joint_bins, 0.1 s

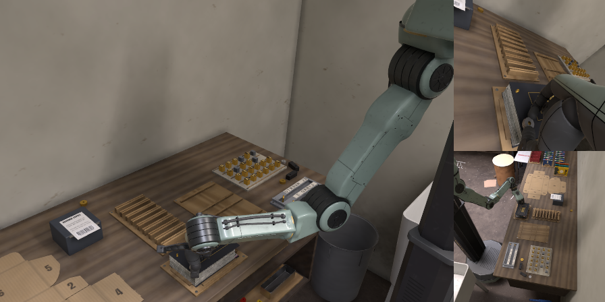R joints -78 25 74 -37 -109 100, 311 491 51, 0 0 -100, 86 -52 0, 7, tips 22 37 128, 24 73 131, 8 54 76, -13 51 68. Torso joints 756. Base. Camera -426 928 899, 71 -52 -48, -57 -82 3

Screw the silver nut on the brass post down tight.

127 120 140 126 138 107 22 128 126 128 128 131 128 128 128 128 128 128 128 128 128 128 128
